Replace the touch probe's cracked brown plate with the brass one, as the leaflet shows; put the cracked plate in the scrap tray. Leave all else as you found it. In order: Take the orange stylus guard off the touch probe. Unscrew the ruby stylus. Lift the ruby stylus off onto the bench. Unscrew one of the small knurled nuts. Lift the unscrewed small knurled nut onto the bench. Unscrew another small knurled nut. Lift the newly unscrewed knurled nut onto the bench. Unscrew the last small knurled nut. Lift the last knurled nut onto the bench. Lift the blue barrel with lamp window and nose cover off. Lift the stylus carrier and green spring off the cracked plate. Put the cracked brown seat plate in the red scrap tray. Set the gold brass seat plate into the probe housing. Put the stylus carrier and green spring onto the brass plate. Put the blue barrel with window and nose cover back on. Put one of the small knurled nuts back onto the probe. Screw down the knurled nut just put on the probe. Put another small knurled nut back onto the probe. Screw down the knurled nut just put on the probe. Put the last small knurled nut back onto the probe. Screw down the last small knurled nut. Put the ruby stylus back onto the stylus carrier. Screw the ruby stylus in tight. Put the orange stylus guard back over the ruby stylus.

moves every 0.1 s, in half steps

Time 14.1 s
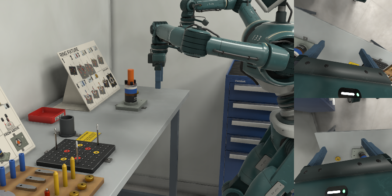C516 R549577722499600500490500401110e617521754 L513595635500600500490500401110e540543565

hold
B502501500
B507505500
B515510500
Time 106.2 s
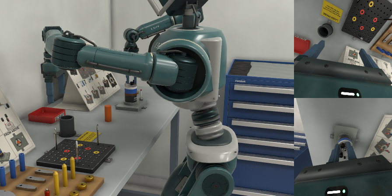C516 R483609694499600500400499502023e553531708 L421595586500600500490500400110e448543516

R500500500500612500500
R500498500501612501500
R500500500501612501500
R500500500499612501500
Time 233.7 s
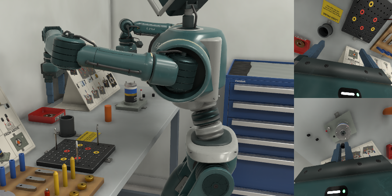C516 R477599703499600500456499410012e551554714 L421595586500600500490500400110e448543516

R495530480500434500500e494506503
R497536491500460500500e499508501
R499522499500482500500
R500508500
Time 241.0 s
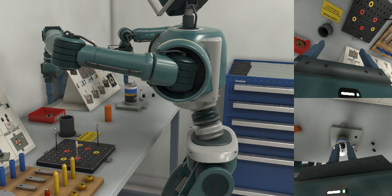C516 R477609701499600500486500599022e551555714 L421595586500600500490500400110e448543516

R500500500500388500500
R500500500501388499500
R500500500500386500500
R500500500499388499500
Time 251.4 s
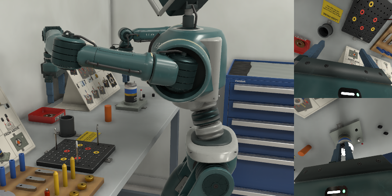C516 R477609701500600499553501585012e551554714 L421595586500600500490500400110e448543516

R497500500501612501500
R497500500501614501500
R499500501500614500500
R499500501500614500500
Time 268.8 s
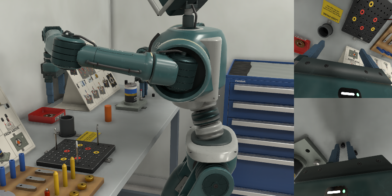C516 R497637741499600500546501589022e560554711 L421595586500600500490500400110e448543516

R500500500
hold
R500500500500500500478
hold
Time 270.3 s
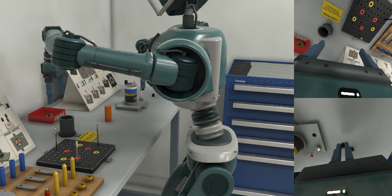C516 R496625738499600500505500600013e563552710 L421595586500600500490500400110e448543516

R488444456499402499500e514502494
R485450450500402500500e510500496
R485456445500402500500e506498497
R483458443499402499500e507502499
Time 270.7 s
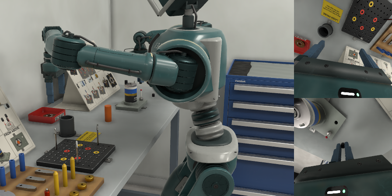C516 R493615727499600500438499578013e565552709 L421595586500600500490500400110e448543516

R483458443499402499500e499506501
R483458443499404499500
R484458440499402499500
R484458440499402499500
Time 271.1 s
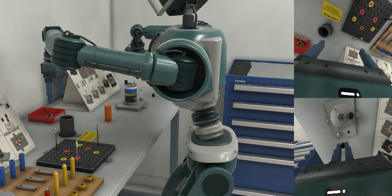C516 R490606715499600500402499518013e565553710 L421595586500600500490500400110e448543516

R483458443499404499500
R483458443499402501500e482508507
R482460442499402501500e474510508
R482468442500402500500e469512511
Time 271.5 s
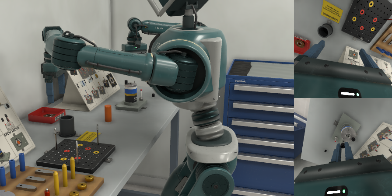C516 R486597702499600500414499449013e561554711 L421595586500600500490500400110e448543516

R483484443500402497500
R488512456499402499500
R492538472499408499500
R496548487500428500500
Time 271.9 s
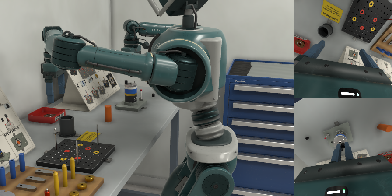C516 R484601694499600500466499406013e556555713 L421595586500600500490500400110e448543516

R499542496500454500500
R500524500500478500500
R501508501
hold
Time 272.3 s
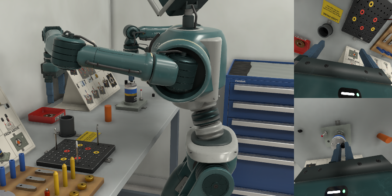C516 R484605694499600500480500402013e556554713 L421595586500600500490500400110e448543516

R500500500500500500500
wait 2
R500502500
R500506500
R500510500
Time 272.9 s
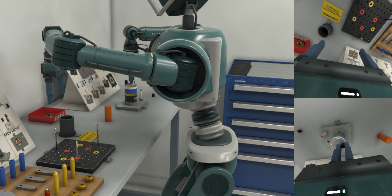C516 R484606694499600500480500402013e556554713 L421595586500600500490500400110e448543516

R500512500
R501512499
R501510499
R500506500
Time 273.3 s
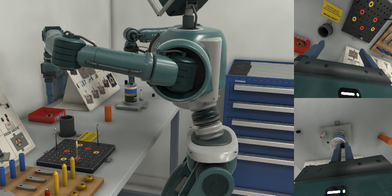C516 R484608694499600500480500402013e556554713 L421595586500600500490500400110e448543516

hold
hold
R500502500500546500500
R500502500500592500500
R500502500501612501500e501506501
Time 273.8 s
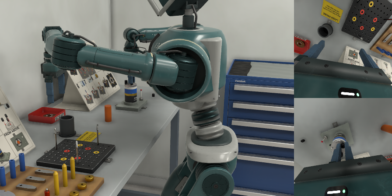C516 R484608694500600500450500413013e556554713 L421595586500600500490500400110e448543516

R500502500501612501500
R500502500500612503500
R500502500499614501500
R500502500500614500500
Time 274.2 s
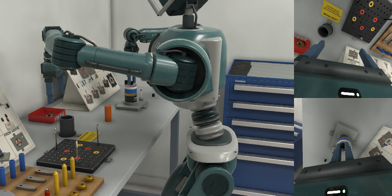C516 R484608694499600500403499478013e556554712 L421595586500600500490500400110e448543516

R500502500500614500500
R500502500501612501500e497504500
R500502500501614501500
R500502500500614503500
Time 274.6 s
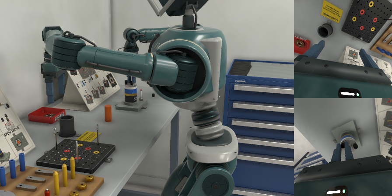C516 R484608694500600500418500557013e556554713 L421595586500600500490500400110e448543516

R499502499500614503500
R499502499501612501500
R500502500500612500500
R500502500499614501500e500506500
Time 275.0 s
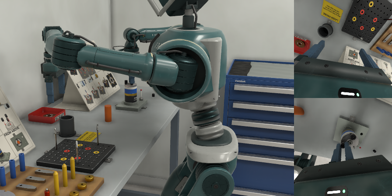C516 R484608694500600500487500599013e556554712 L421595586500600500490500400110e448543516

R500502500501614501500
R500502500501612501500
R500502500501614501500
R500502500500614500500
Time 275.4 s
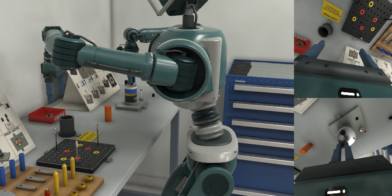C516 R484609694499600500564501577013e556554712 L421595586500600500490500400110e448543516

R500502500499614501500
R500502500500614500500
R500502500500614500500e501506501
R500502500501614501500
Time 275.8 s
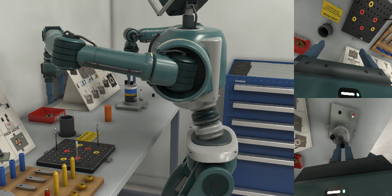C516 R484609694499600499600501504013e556554712 L421595586500600500490500400110e448543516

R500502500501612501500
R500502500500612500500
R500502500499606501510
R500502500500568500500
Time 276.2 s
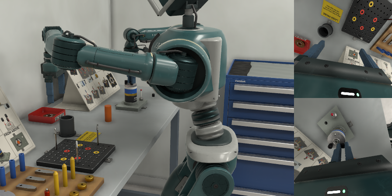C516 R484609694499600500572500431013e556553712 L421595586500600500490500400110e448543516

R500502500500526500500
hold
R500502500
hold
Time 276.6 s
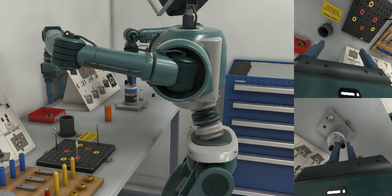C516 R484609694499600500564500423023e556553712 L421595586500600500490500400110e448543516

R500500500500492500500
R500500500500454500500
R500500500500412500500e500504500
R500500500500392500500
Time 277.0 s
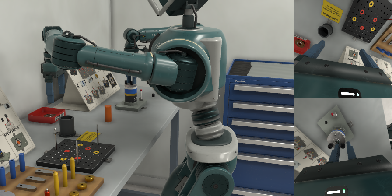C516 R484609694499600500585500447023e556553712 L421595586500600500490500400110e448543516

R500500500500388500500
R500500500500386500500
R500500500500386500500e500504500
R500500500501388499500
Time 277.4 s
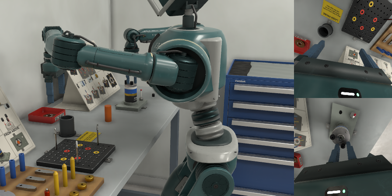C516 R484609694499600499596501526023e557554712 L421595586500600500490500400110e448543516

R499500501501388499500
R500500500499386499500
R500500500499386499500
R501500501500388500500e503506500
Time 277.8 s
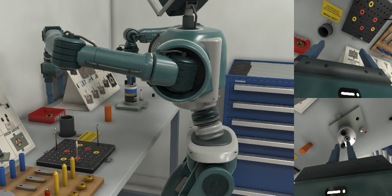C516 R484609694499600499545501589023e556553712 L421595586500600500490500400110e448543516

R500500500500388500500
R500498500500388500500
R500500500500388500500
R500500500500388500500
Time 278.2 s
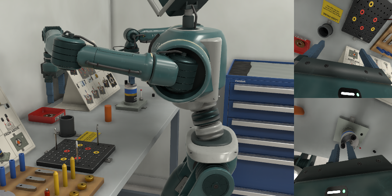C516 R484609694499600500466500594023e557554712 L421595586500600500490500400110e448543516

R500500500501386499500
R500500500501386499500e499506501
R500500500499386499500
R500500500499388499500
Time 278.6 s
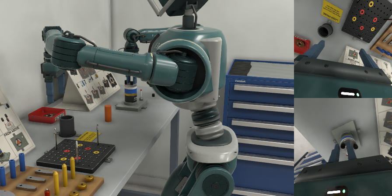C516 R484609694499600500407499538023e556554712 L421595586500600500490500400110e448543516

R500500500500388500500
R500500500500388500500
R500500500501386499500
R500500500501386499500e499506501
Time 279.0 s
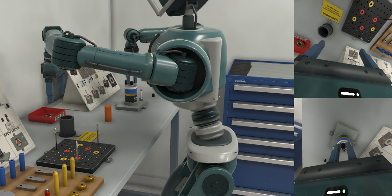C516 R484609694499600500409499458023e557554712 L421595586500600500490500400110e448543516

R500500500499388499500
R500500500499388499500
R500502500500394500500
R500500500500432500500
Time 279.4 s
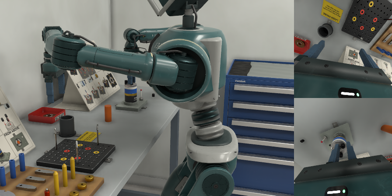C516 R484609694499600499468499405023e557554712 L421595586500600500490500400110e448543516

hold
R500500500501496499500
hold
hold
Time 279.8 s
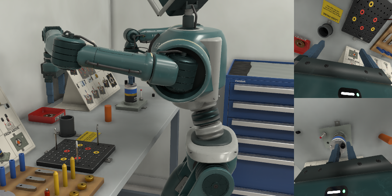C516 R484609694499600500479500402023e556554713 L421595586500600500490500400110e448543516

R500500500500500500477
hold
hold
hold
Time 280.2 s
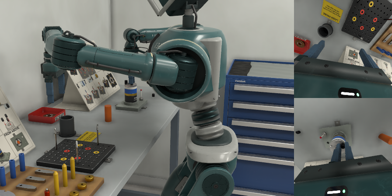C516 R484609694499600500479500402013e556554713 L421595586500600500490500400110e448543516

R500500500500508500500
R500500500499548501500
R500500500499588501500e503504500
R500500500500608500500
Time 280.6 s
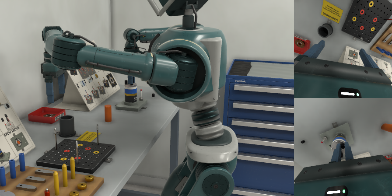C516 R484609694499600500449499414012e556554712 L421595586500600500490500400110e448543516

R500500500501612501500
R500500500501614501500
R500500500501614501500
R500500500500614500500e499504501
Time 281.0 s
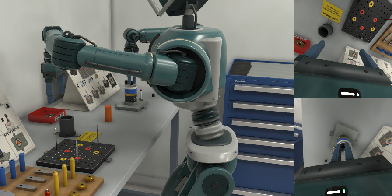C516 R484609694499600500402499480012e556554712 L421595586500600500490500400110e448543516

R500500500500614500500
R500500500501614501500
R500500500501614501500
R500500500500614503500
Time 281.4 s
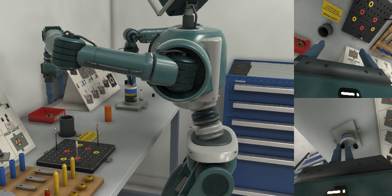C516 R484609694500600500419500558012e556554713 L421595586500600500490500400110e448543516

R500500500500614503500e503506500
R500500500501612501500
R500500500501612501500
R500500500501614501500
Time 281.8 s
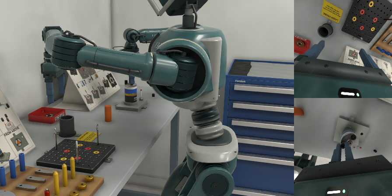C516 R484609694499600500488500599012e556554713 L421595586500600500490500400110e448543516

R500500500501614501500
R500500500501614501500
R500500500501612501500
R500500500501612501500
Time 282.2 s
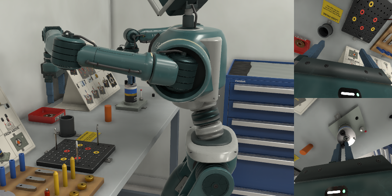C516 R484609694499600500565501576012e556553712 L421595586500600500490500400110e448543516

R500500500500614500500e501506501
R500498500500614500500
R500498500501614501500
R500498500501614501500
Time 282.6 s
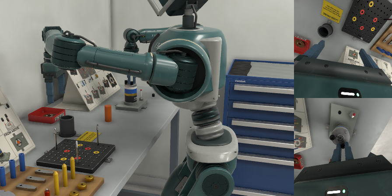C516 R484609694499600500600501503012e556554712 L421595586500600500490500400110e448543516

R500498500501614501500
R500498500499614501500
R500498500499606501510e503504500
R500498500500568500500
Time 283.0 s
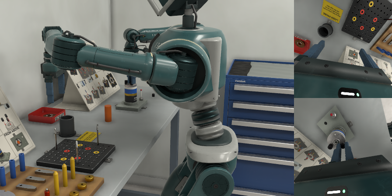C516 R484609694499600499571500429017e557554712 L421595586500600500490500400110e448543516

hold
hold
R500502500500492500500
R500502500500454500500
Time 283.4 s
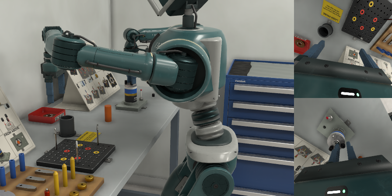C516 R484609694499600499564500423022e556554713 L421595586500600500490500400110e448543516

R500500500500412500500
R500500500500390500500
R500500500500388500500
R500500500500388500500e500504500
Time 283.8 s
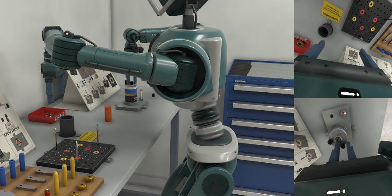C516 R484609694499600500599501484022e556553712 L421595586500600500490500400110e448543516

R500500500500388500500
R500500500500386500500
R500500500501386499500
R500500500501386499500
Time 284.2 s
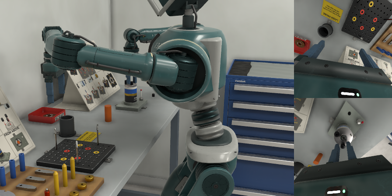C516 R484609694499600500579501562022e556553712 L421595586500600500490500400110e448543516

R500500500499386499500e501506501
R500500500499388499500
R500498500500388500500
R500500500500388500500
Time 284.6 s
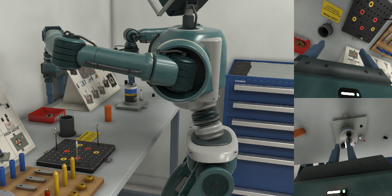C516 R484609694499600500507500600022e556554712 L421595586500600500490500400110e448543516

R500500500500388500500
R500500500500386500500e500504500
R500500500500386500500
R500500500501388499500
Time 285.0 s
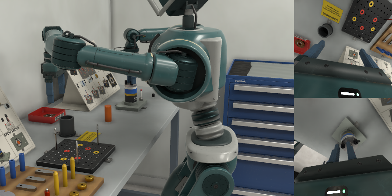C516 R484609694499600500432499573022e557554712 L421595586500600500490500400110e448543516

R500500500501388499500
R500500500499386499500
R500500500499386499500e501508501
R500500500500388500500
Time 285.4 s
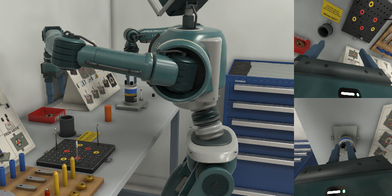C516 R484609694499600500400499499022e557554712 L421595586500600500490500400110e448543516

R500500500501388499500
R501500501501388499500
R500500500499386499500
R500500500499386499500
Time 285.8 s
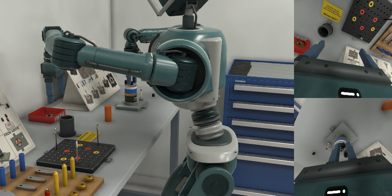C516 R484609694499600500433499426022e557554712 L421595586500600500490500400110e448543516

R500500500500394500500
R500500500500432500500
hold
R500500500500496500500
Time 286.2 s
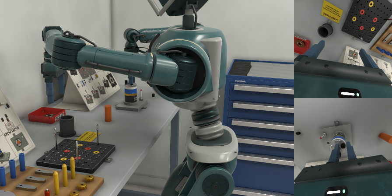C516 R484609694499600499477499403022e557554712 L421595586500600500490500400110e448543516

hold
R500500500
R500500500500500500478
hold
hold
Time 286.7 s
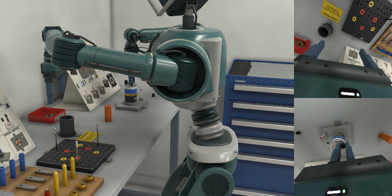C516 R484609694499600499478499402013e557554712 L421595586500600500490500400110e448543516

hold
R499500501500508500500
R499500501500548500500e499508501
R500500500500588500500
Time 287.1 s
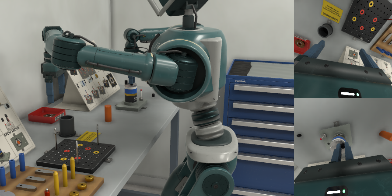C516 R484609694499600499465499406012e557554712 L421595586500600500490500400110e448543516

R500500500500610500500
R500500500500612500500
R499500501501612501500
R499500501501614501500
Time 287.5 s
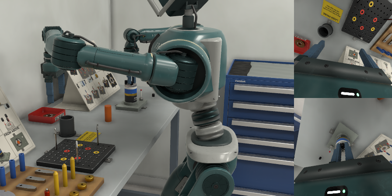C516 R484609694499600500408499461012e556554712 L421595586500600500490500400110e448543516

R499500501501614501500e501504501
R500500500501614501500
R500500500501614501500
R500500500501614501500
